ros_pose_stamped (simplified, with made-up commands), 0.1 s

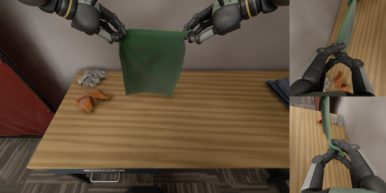R 575 -148 1253, 42 66 -63, 89 -16 43, 0, tips 0 -4 144, 23 -8 143, 0 14 148, -23 -6 142. L 574 86 1256, 45 -64 -62, -88 -19 -44, 0, tips 0 0 141, 23 10 142, 0 -17 149, -23 4 142. Base. Head 0 49. Camera 132 0 1444, 66 0 -75, 0 -100 0
right_pose: {position: {x: 0.5746, y: -0.1485, z: 1.2531}, orientation: {x: -0.634, y: -0.641, z: -0.423, w: 0.090}}
right_gripper: {position: 0.0001}
right_thumb: {thumb_x: 0.0000, thumb_y: -0.0036, thumb_z: 0.1444}
right_index: {index_x: 0.0230, index_y: -0.0075, index_z: 0.1431}
right_middle: {middle_x: 0.0000, middle_y: 0.0141, middle_z: 0.1479}
right_ring: {ring_x: -0.0230, ring_y: -0.0057, ring_z: 0.1416}
left_pose: {position: {x: 0.5742, y: 0.0856, z: 1.2555}, orientation: {x: 0.641, y: -0.632, z: 0.428, w: 0.079}}
left_gripper: {position: 0.0000}
left_thumb: {thumb_x: 0.0000, thumb_y: 0.0003, thumb_z: 0.1415}
left_index: {index_x: 0.0230, index_y: 0.0101, index_z: 0.1416}
left_middle: {middle_x: 0.0000, middle_y: -0.0169, middle_z: 0.1488}
left_ring: {ring_x: -0.0230, ring_y: 0.0043, ring_z: 0.1421}
base: {forward: 0.0000, left: 0.0000, turn_left: 0.000}
head: {pan: 0.001, tilt: 0.850}

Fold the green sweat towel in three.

right_pose: {position: {x: 0.5777, y: -0.1490, z: 1.2515}, orientation: {x: -0.634, y: -0.641, z: -0.423, w: 0.091}}
right_gripper: {position: 0.0000}
right_thumb: {thumb_x: 0.0000, thumb_y: 0.0154, thumb_z: 0.1330}
right_index: {index_x: 0.0230, index_y: -0.0102, index_z: 0.1412}
right_middle: {middle_x: 0.0000, middle_y: -0.0030, middle_z: 0.1420}
right_ring: {ring_x: -0.0230, ring_y: -0.0057, ring_z: 0.1419}
left_pose: {position: {x: 0.5766, y: 0.0866, z: 1.2546}, orientation: {x: 0.642, y: -0.631, z: 0.428, w: 0.079}}
left_thumb: {thumb_x: 0.0000, thumb_y: -0.0119, thumb_z: 0.1336}
left_index: {index_x: 0.0230, index_y: 0.0105, index_z: 0.1412}
left_middle: {middle_x: 0.0000, middle_y: 0.0018, middle_z: 0.1414}
left_ring: {ring_x: -0.0230, ring_y: 0.0047, ring_z: 0.1417}
base: {forward: -0.0014, left: 0.0009, turn_left: 0.000}
head: {pan: 0.001, tilt: 0.852}
